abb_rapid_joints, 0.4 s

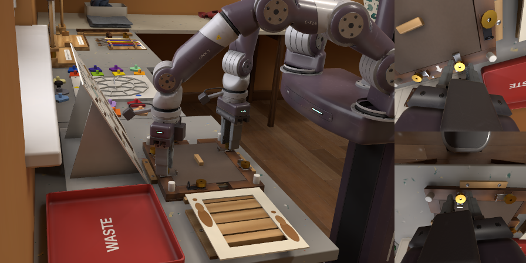R joints -27 18 41 106 0 15 -165, 336 -50 46, 0 0 -100, -20 98 0, 33. L joints -14 52 19 63 0 47 165, 552 69 46, -1 0 -100, 49 87 0, 34. Torso joints 674. Base. Camera 804 1054 549, -30 -88 -37, -95 29 6
T_ROB_R: MoveAbsJ [-26.9,17.8,40.6,106.3,0.1,15.1,-164.9], vmax, fine, tool0;
T_ROB_R: g_MoveTo 33.2;
T_ROB_L: MoveAbsJ [-13.7,52.2,18.8,62.7,0.0,46.6,164.6], vmax, fine, tool0;
T_ROB_L: g_MoveTo 33.6;
Set_torso [674.4];
Set_base [0.0,0.0,0.0];

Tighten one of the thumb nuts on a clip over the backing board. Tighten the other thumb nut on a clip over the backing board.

T_ROB_R: MoveAbsJ [-26.8,17.8,40.6,106.3,0.3,15.2,-165.6], vmax, fine, tool0;
T_ROB_L: MoveAbsJ [-13.8,52.2,18.9,62.8,0.0,46.7,165.0], vmax, fine, tool0;
Set_base [-0.1,0.0,0.0];
